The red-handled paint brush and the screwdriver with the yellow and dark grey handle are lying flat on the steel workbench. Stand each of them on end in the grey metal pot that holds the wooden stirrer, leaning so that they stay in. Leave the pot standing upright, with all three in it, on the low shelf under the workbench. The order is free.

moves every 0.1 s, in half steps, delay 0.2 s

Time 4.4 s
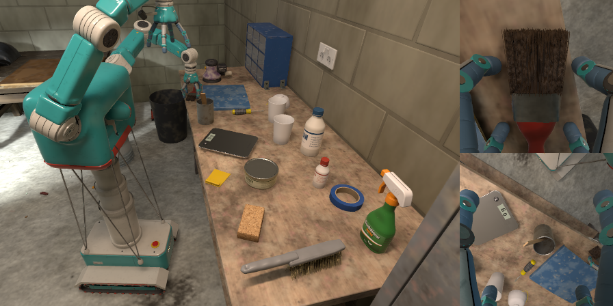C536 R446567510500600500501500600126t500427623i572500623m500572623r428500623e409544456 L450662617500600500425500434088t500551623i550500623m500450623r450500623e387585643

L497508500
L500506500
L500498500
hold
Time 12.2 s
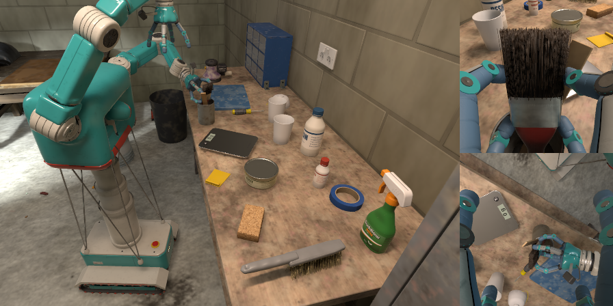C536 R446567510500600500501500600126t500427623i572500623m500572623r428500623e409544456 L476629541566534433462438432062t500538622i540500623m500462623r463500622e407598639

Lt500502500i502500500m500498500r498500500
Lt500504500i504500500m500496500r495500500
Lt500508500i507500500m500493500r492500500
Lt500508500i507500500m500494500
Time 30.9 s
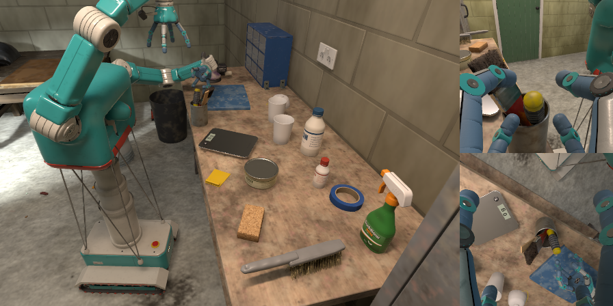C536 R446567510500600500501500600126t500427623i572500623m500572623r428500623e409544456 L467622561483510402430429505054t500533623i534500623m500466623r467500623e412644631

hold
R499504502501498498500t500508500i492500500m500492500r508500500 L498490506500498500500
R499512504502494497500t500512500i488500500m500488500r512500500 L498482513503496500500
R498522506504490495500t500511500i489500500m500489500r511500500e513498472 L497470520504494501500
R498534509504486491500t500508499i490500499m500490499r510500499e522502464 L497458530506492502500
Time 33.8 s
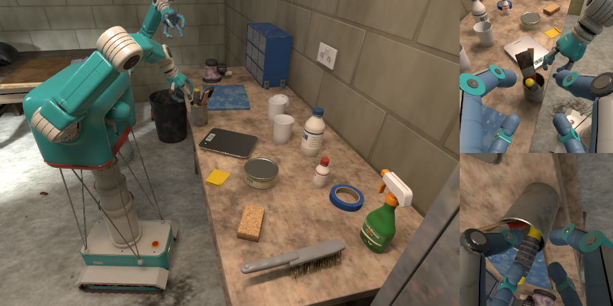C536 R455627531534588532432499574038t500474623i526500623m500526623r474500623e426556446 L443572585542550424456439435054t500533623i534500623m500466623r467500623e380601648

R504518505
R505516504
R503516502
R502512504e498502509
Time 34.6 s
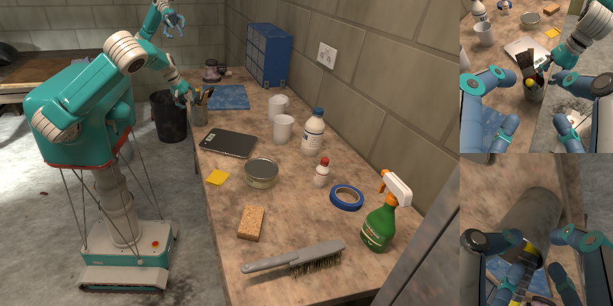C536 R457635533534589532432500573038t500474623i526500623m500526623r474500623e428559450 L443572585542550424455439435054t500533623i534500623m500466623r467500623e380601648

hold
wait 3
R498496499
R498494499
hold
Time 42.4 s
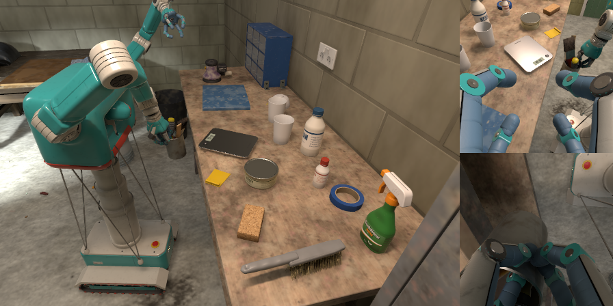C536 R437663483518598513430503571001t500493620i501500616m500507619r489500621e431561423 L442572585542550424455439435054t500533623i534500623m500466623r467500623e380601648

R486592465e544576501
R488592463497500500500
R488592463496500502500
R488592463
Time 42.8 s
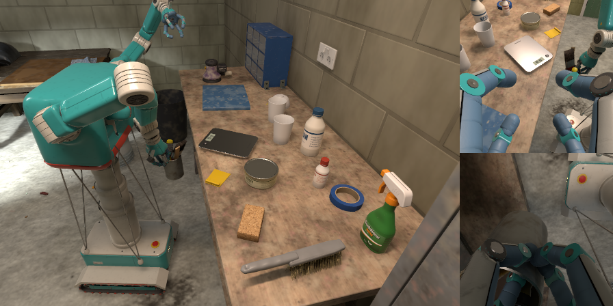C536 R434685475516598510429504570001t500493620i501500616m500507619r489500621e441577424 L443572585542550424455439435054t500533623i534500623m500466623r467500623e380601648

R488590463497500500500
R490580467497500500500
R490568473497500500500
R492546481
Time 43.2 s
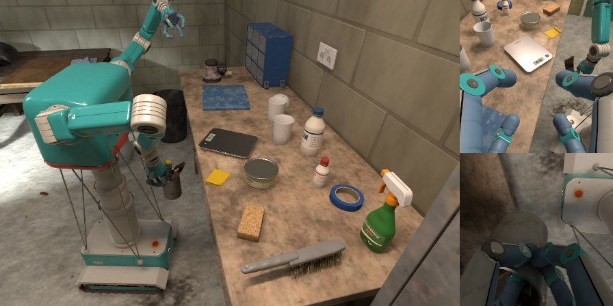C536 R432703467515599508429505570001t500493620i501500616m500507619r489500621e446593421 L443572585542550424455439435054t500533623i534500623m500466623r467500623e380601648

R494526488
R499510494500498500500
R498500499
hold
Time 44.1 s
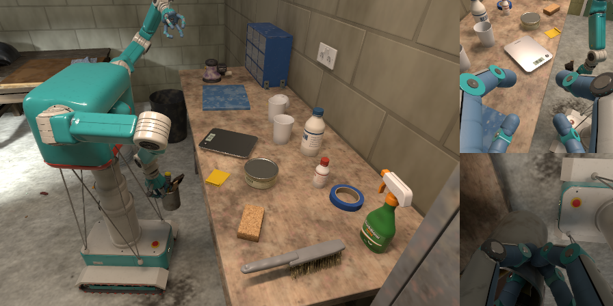C536 R431713464514599507428505570001t500493620i501500616m500507619r489500621e447606419 L442572585542550424455439435054t500533623i534500623m500466623r467500623e380601648

R498528499e501544486 L500530500e511540498
R499534502e502552487 L500536500e511546498
R497544500e504562485 L500546500e513556500
R498552499e504568485 L500554500e514562501
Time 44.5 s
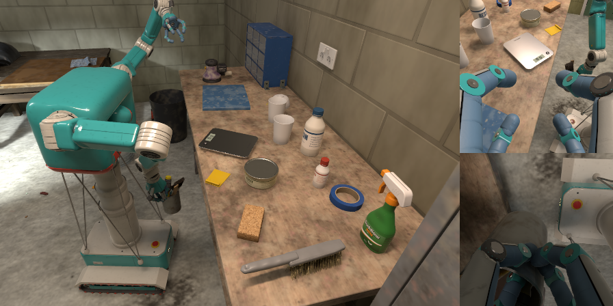C536 R431719464514599507428505570001t500493620i501500616m500507619r489500621e447612417 L443578585542550424456438435054t500533623i534500623m500466623r467500623e382607648

R499548502e504564488 L498550499e514560501
R499542502e504558491 L497544500e513554500
R497540500e504554491 L497542500e513550500
R498536499e504550491 L498538499502500501500e510544500
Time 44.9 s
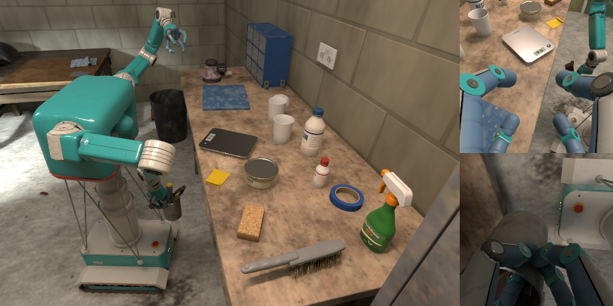C536 R431732464514599507428505570001t500493620i501500616m500507619r489500621e448629414 L443591585542550424455439435054t500533623i534500623m500466623r467500623e386623648

R500536500500500500500e504550491 L498538499e510544500
R500536500e504550491 L497536500e510544500
R500534500e504548491 L499534502e510544500
R497532500e504548491 L500534500e510542500
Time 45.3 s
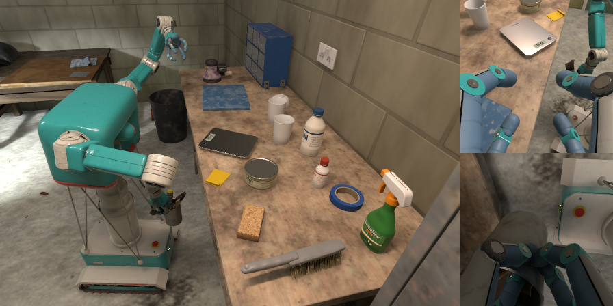C536 R430741464513599507428505570001t500493620i500500616m500507619r489500621e449640412 L443600585542551425456439434054t500533623i534500623m500466623r467500623e388633648

R497534500e506548492 L500536500e510544500
R500536500e506550492 L497538500e510548500
R500536500e506550492 L497538500e511546498
R498532499e504548491 L500534500e511542498
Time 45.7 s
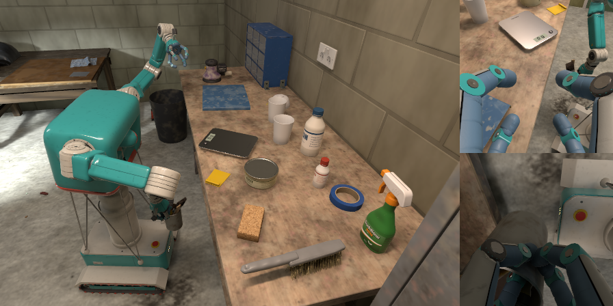C536 R430749464513599507428505570001t500493620i500500616m500507619r489500621e451651411 L443608585542551425456439434054t500533623i534500623m500466623r467500623e390643648

R498530499e504546491 L498532499e510540500
R499534502e506550492 L497534500e510544500
R499536502e506554492 L497536500e513546500
R500534500e506552489 L497536500e513544500
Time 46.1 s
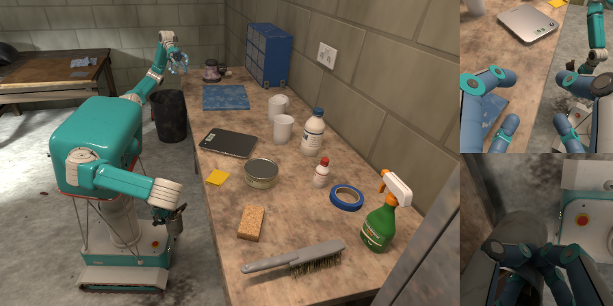C536 R430757464513599507428505570001t500493620i500500616m500507619r489500621e452661409 L443616585542550425456439434054t500533623i534500623m500466623r467500623e392652648

R500534500e506552489 L497534500e511544498
R499534502e506554489 L497534500e511544498
R500534500e506554489 L497536500e513544500
R498534499e504556488 L497536500e513544500
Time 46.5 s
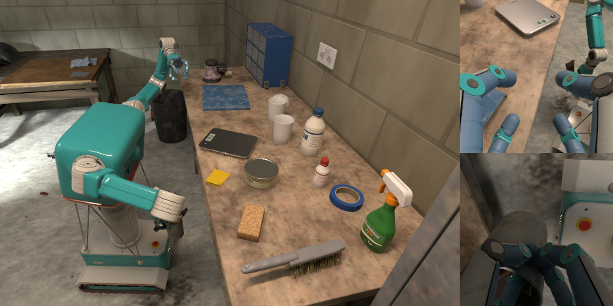C536 R430765464513599507428505570001t500493620i500500616m500507619r489500621e453670408 L443624585542550425456439434054t500533623i534500623m500466623r467500623e395659648

R500530500e504556488 L497532500e513542500
R500522500e505550486 L496524499e511534498
R500514500e502540487 L496514499e508524499
R500504500501500498500e497524490 L494504501
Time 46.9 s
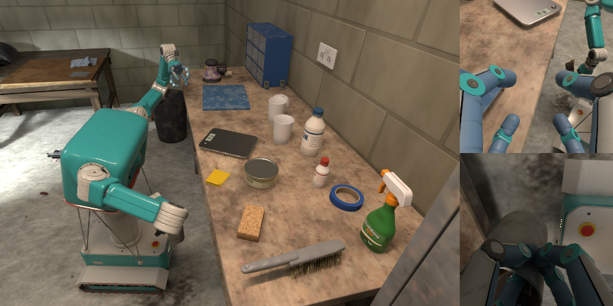C536 R431773464513599507428505570001t500493620i500500616m500507619r489500621e454685405 L443632585542550424456439435054t500533623i534500623m500466623r467500623e398671648

R500498500e495512494 L494498501
hold
hold
hold
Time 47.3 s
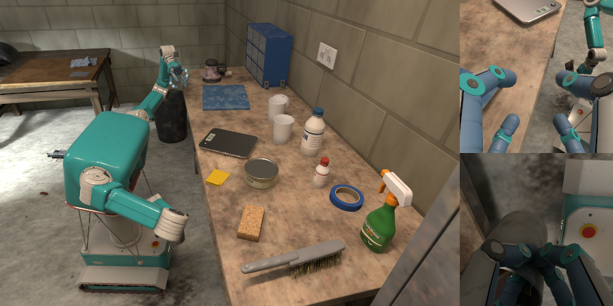C536 R431774464514599507428505570001t500493620i500500616m500507619r489500621e454688403 L442633585542550425456439434054t500533623i534500623m500466623r467500623e398671648

R508502499501502498500
R524506498501506498500
R546514499500510500500
R566522499500512500500
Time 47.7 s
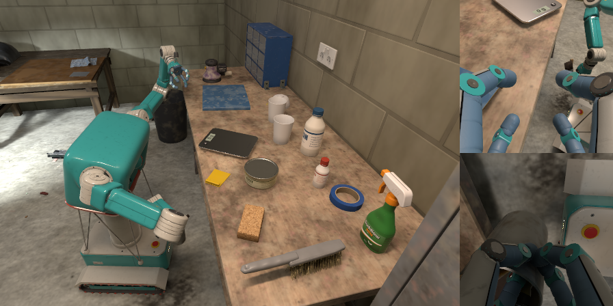C536 R432775464514599507429505571001t500493620i500500616m500507619r489500621e454688403 L443633585542550425456439435054t500533623i534500623m500466623r467500623e398672648

R582530497500514500500
R594534498501516498500
R598536499501518498500
R598536496501518498500
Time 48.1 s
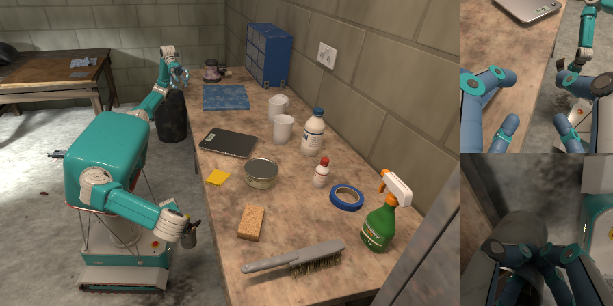C536 R448781463514599505437505577001t500493620i500500616m500507619r489500621e454687402 L443633585542550425456439434054t500533623i534500623m500466623r467500623e398672648

R598536496500518500500
R598536499500518500500e509516534
R598534499500518497500
R597534497500518497500
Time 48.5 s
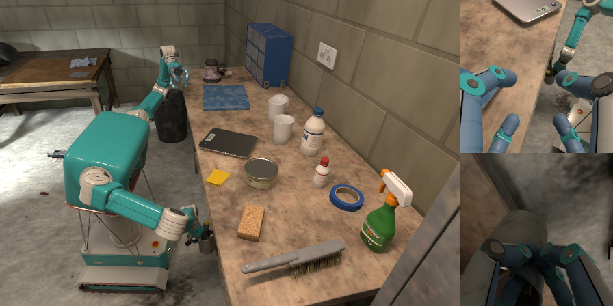C536 R470790463514599504448504585001t500493620i500500616m500507619r489500621e454690405 L443633585542551425456439434054t500533623i534500623m500466623r467500623e398672648

R587534497501516498500
R578532499501514498500
R564528501
R550526503500504497500
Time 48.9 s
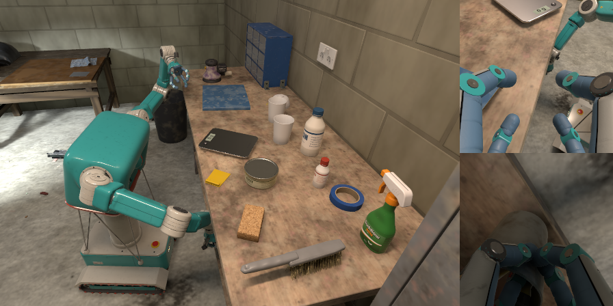C536 R492799463515599502460504592001t500493620i500500616m500507619r489500621e455698416 L443633585542551425456439434054t500533623i534500623m500466623r467500623e398672648

R536522505
R525518504
R518510503
R510506500
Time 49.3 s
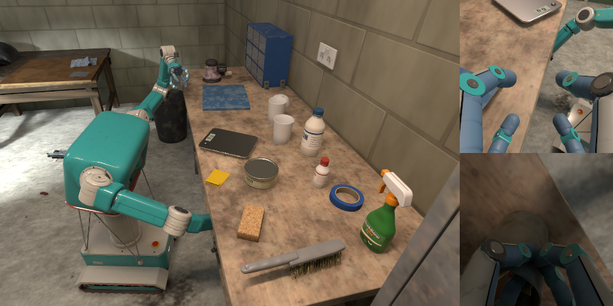C536 R500804464515599502462504592001t500493620i500500616m500507619r489500621e454704422 L443633585542551425456439434054t500533623i534500623m500466623r467500623e398672648

R504500501
hold
hold
hold
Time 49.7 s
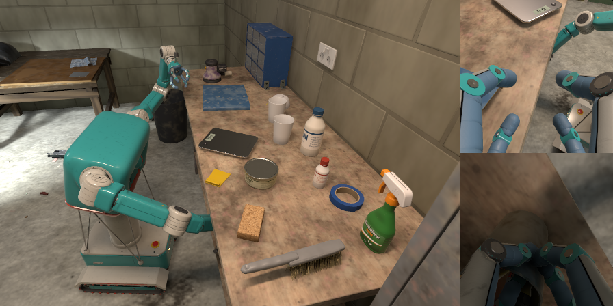C536 R502806465515599502462504592001t500493620i500500616m500507619r489500621e453707425 L443633585542551425456439434054t500533623i534500623m500466623r467500623e398672648

hold
R500500500
R500504500
R499506502
R499506502
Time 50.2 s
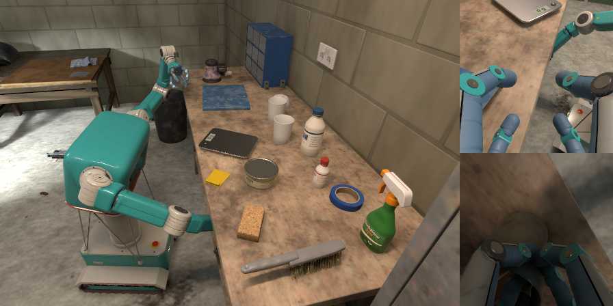C536 R502807465515599501462505592001t500493620i500500616m500507619r489500621e453708425 L443633585542551425456439434054t500533623i534500623m500466623r467500623e398672648

R498506499500502500500 L497496500500500497500
R498506499
R497494500500500500500 L498498499502500501500
L500498500500500503500
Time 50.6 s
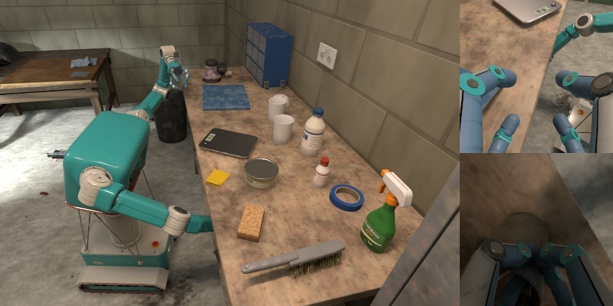C536 R503808465515599501462505593001t500493620i500500616m500507619r489500621e452710426 L442633585542550424455439435054t500533623i534500623m500466623r467500623e399672648

hold
R500496500 L497498500
hold
hold
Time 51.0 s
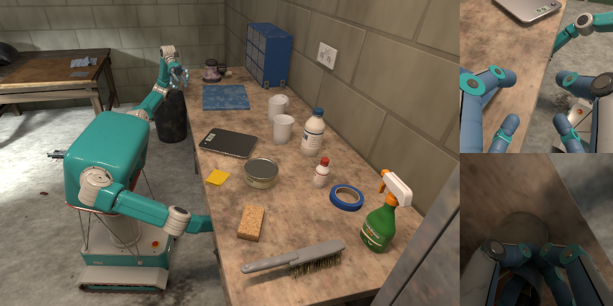C536 R502808465515599501462504592001t500493620i500500616m500507619r489500621e453709426 L443633585542551424456439435054t500533623i534500623m500466623r467500623e398671648

R500498500t500520484i478500479m500470473r534500469
Rt500508494i493500494m500485489r520500486
Rt500492502i513500505m500506502r498500499
Rt500486503i521500507m500514504r490500501
R498498499r489500501
Rt500490503r490500502
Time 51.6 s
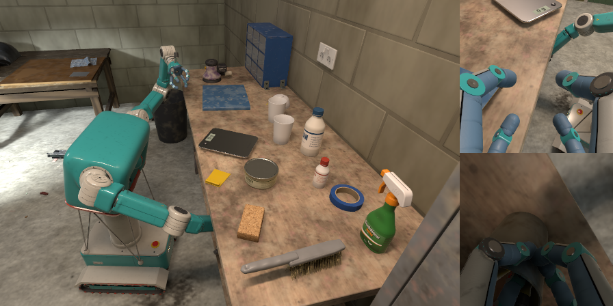C536 R502808465515599502462504592007t500489620i504500617m500510620r487500622e452709426 L443633585542550424456439435054t500533623i534500623m500466623r467500623e398672648

Rt500497501r495500501
hold
Rt500501500
hold
Rr500500501
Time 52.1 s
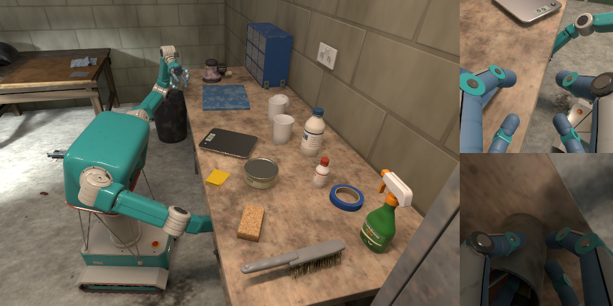C536 R502808465515599502462504592029t500479623i521500623m500521623r478500623e452709426 L443633585542550424456439435054t500533623i534500623m500466623r467500623e398672648

hold
R497498500r501500500
R496498499r501500500
hold
R497496498
hold
R497494500
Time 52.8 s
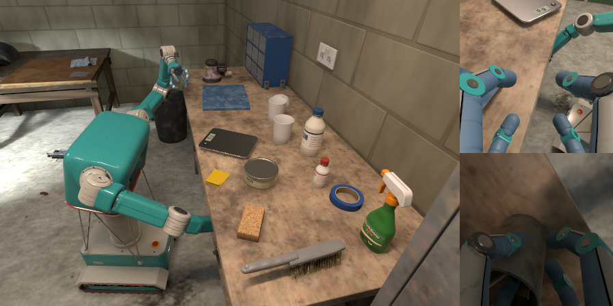C536 R502808465515599502462504592029t500479623i521500623m500521623r478500624e452709425 L443633585542551424456439435054t500533623i534500623m500466623r467500623e398672648

hold
hold
R498498499
hold
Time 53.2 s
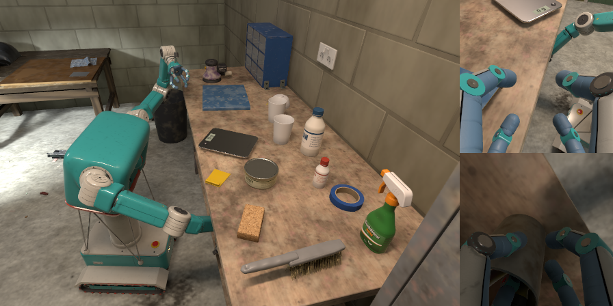C536 R501808464515599501462505592029t500479623i521500623m500521623r478500624e453709425 L443633585542551424456439435054t500533623i534500623m500466623r467500623e398672648

hold
R500492500
R500486500
R500478500
R497470500
R498464499
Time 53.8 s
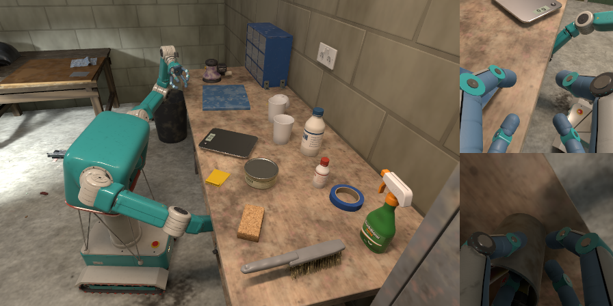C536 R501806464515599502462504592029t500479623i521500623m500521623r478500624e453708424 L443633585542550424456439435054t500533623i534500623m500466623r467500623e398672648

R495462496498500499500
R491464488499500494500
R483466480500500487500t500496500i504500500m500504500r496500500
R473466470501500478500t500488500i513500500m500513500r488500500
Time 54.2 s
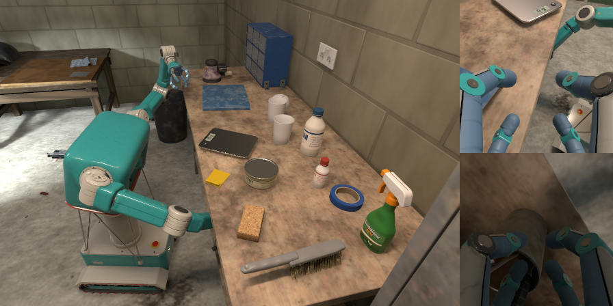C536 R500798463517598501462506592029t500479623i521500623m500521623r478500624e455701418 L443633585542550424456439435054t500533623i534500623m500466623r467500623e398672648

R468462463502500474500t500485500i515500500m500515500r485500500
R463460460503500472500t500489500
R462458461503500470500
R464462465503500470500
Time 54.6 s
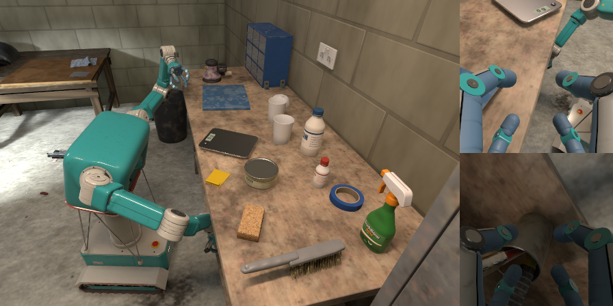C536 R494791455535594502464511593056t500465623i534500623m500534623r466500624e453693404 L443633585542550424456439435054t500533623i534500623m500466623r467500623e398672648

R470464470503500472500
R480472477503500480500e479498462
R486482485502500487500e487498478
R492490494500498493500
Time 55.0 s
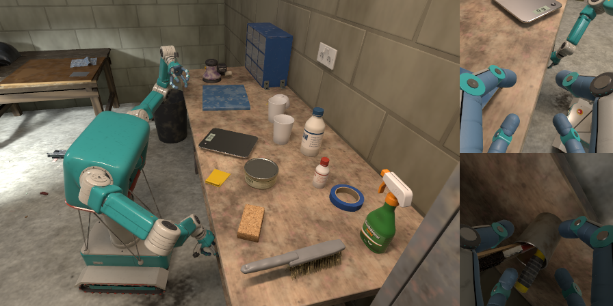C536 R488784449553585504467516593060t500463623i537500623m500536623r463500624e447692392 L443633585542551424456439435054t500533623i534500623m500466623r467500623e398672648

hold
hold
hold
R500498500
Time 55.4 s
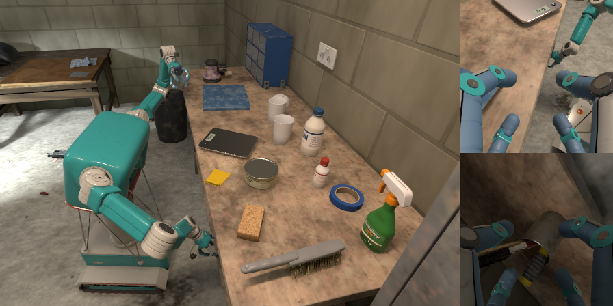C536 R488783448555583505467517593060t500463623i537500623m500536623r463500624e447692390 L443633585542550424456439435054t500533623i534500623m500466623r467500623e398672648

hold
hold
hold
hold
